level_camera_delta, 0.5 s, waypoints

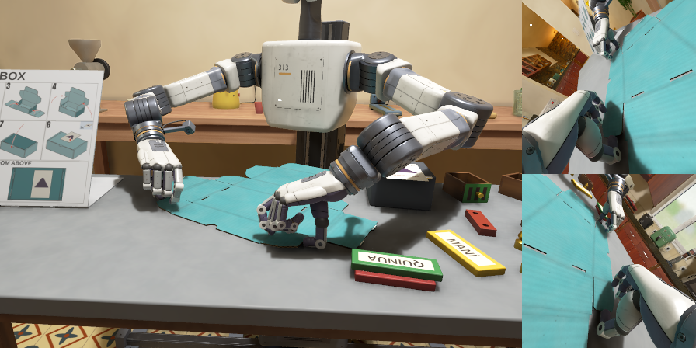R -192 284 673, -1 97 -25, 58 -20 -79, 30, tips 15 16 107, 16 77 107, 6 44 75, -10 40 66, -21 39 59. L 46 284 516, -23 97 -11, 95 20 -23, 30, tips 15 -16 107, 16 -77 107, 6 -43 75, -10 -40 67, -22 -39 60. Base. Camera 287, 0 31 95, 100 -1 0

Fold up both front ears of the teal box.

R505493497502500501499t501501500i500500500m500500499r500500500l499500500 L494493503500500498499t501500500i500500500m500500500r500500500l500500500 B500500500
